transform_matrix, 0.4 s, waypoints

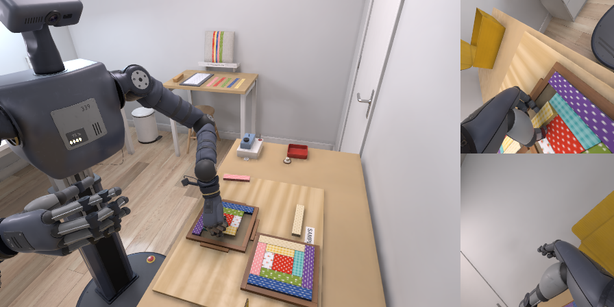R 494 -166 483, 10 99 5, 96 -11 26, 96, tips 15 -12 123, 21 106 124, 4 106 125, -13 107 122, -28 104 102. L 451 191 37, 29 39 -87, -29 91 31, 18, tips 15 -23 124, 15 -66 126, 7 -45 63, -10 -42 56, -22 -42 51. Base. Camera 860 -313 751, -50 69 -53, 82 57 -3
right matrix: -0.265 0.959 0.102 0.494 -0.018 -0.111 0.994 -0.166 0.964 0.262 0.047 0.483; gripper: 0.096; thumb: 0.015 -0.012 0.123; index: 0.021 0.106 0.124; middle: 0.004 0.106 0.125; ring: -0.013 0.107 0.122; little: -0.028 0.104 0.102
left matrix: -0.913 -0.288 0.287 0.451 -0.163 0.906 0.391 0.191 -0.373 0.310 -0.875 0.037; gripper: 0.018; thumb: 0.015 -0.023 0.124; index: 0.015 -0.066 0.126; middle: 0.007 -0.045 0.063; ring: -0.010 -0.042 0.056; little: -0.022 -0.042 0.051
base: 0.000 0.000 0.000

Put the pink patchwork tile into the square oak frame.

right matrix: -0.265 0.959 0.103 0.495 -0.018 -0.111 0.994 -0.166 0.964 0.262 0.047 0.482
left matrix: -0.905 -0.347 0.246 0.450 -0.232 0.887 0.399 0.194 -0.357 0.304 -0.883 0.073; gripper: 0.028; thumb: 0.015 -0.016 0.124; index: 0.015 -0.076 0.125; middle: 0.007 -0.044 0.070; ring: -0.010 -0.041 0.063; little: -0.021 -0.040 0.055
